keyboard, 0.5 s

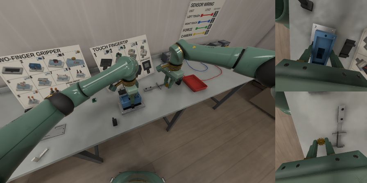R 183 397 411, -1 100 0, -51 0 86, 25. L -43 425 332, -1 100 0, -40 0 92, 56. Base. Head 0 48. Camera 504, 0 75 67, 100 0 0

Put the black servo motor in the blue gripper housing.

R> x25 L> d1 f6 x10
